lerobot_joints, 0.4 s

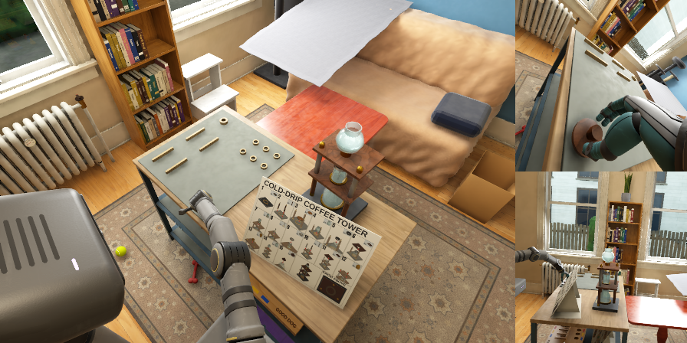R joints -50 79 27 43 -55 30 40, 376 567 44, 0 0 -100, 66 75 0, 40, tips 13 13 105, 18 65 105, 3 66 105. Torso joints 585. Base. Camera 0 -63 1063, 49 44 -75, 66 -75 -1
{"j1.pos": -49.9, "j2.pos": 78.9, "j3.pos": 26.7, "j4.pos": 43.3, "j5.pos": -54.5, "j6.pos": 29.9, "j7.pos": 40.0, "grip.pos": 50, "thumb_x.pos": 12.9, "thumb_y.pos": 13.0, "thumb_z.pos": 104.7, "index_x.pos": 17.8, "index_y.pos": 65.3, "index_z.pos": 105.4, "middle_x.pos": 3.2, "middle_y.pos": 66.1, "middle_z.pos": 104.9, "t1.pos": 585.1, "forward.pos": 0.0, "left.pos": 0.0, "turn_left.pos": 0.0}

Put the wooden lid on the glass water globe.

{"j1.pos": -49.9, "j2.pos": 78.9, "j3.pos": 26.6, "j4.pos": 43.3, "j5.pos": -54.6, "j6.pos": 29.8, "j7.pos": 40.0, "grip.pos": 36, "thumb_x.pos": 12.9, "thumb_y.pos": 19.1, "thumb_z.pos": 104.7, "index_x.pos": 17.8, "index_y.pos": 60.3, "index_z.pos": 105.4, "middle_x.pos": 3.2, "middle_y.pos": 61.4, "middle_z.pos": 105.9, "t1.pos": 585.1, "forward.pos": 0.0, "left.pos": 0.0, "turn_left.pos": 0.0}
